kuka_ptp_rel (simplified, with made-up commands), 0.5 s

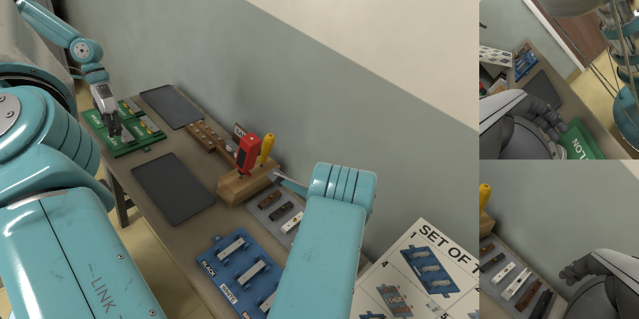R joints 118 100 -114 124 69 -57 29, 405 -441 264, 0 0 -100, 100 0 0, 96, tips 15 -12 123, 21 106 124, 4 106 125. L joints 50 70 -84 121 87 -39 -53, 289 215 67, 0 0 -100, 0 100 0, 40, tips 15 -20 124, 24 -75 125, 7 -74 125. Torso joints 339. Base. Camera 42 -502 706, 56 44 -71, 73 -66 17

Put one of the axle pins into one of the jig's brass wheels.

L: PTP_REL {A1 0.01, A2 0.13, A3 0.05, A4 0.20, A5 -0.22, A6 0.02, A7 0.22}
L: GRIP(54.1)
L: SET_thumb({thumb_x 0.1, thumb_y 19.2, thumb_z 2.0})
L: SET_index({index_x -4.2, index_y -20.1, index_z 2.0})
L: SET_middle({middle_x -2.0, middle_y 21.9, middle_z -20.0})
